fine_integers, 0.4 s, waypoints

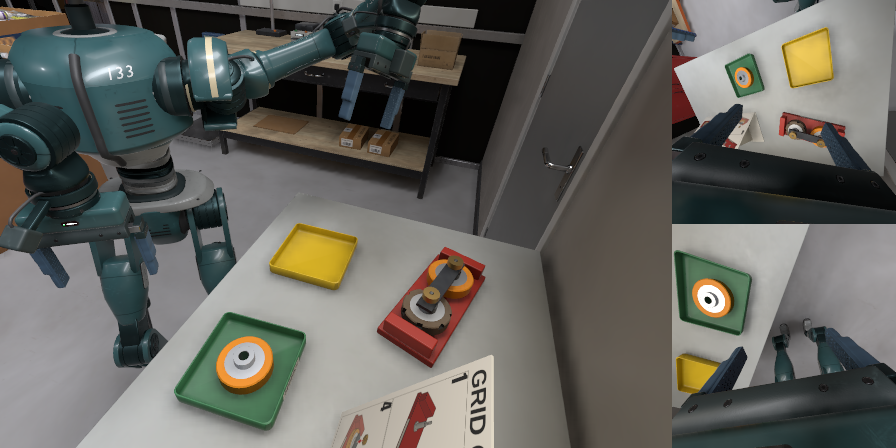R 415 42 206, 0 0 -100, 0 -100 0, 110. L 279 477 363, 20 -30 -93, -44 82 -36, 110. Base. Camera 837 263 583, -76 22 -61, 25 97 4
41482,4159,20638,-31398,5,-16,11000,27855,47674,36309,-7337,28809,-5228,11000,0,0,0

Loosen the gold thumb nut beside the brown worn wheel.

41500,4152,20649,-31402,1,-11,11000,34022,49621,25810,-9264,29142,-6132,11000,2,-14,0
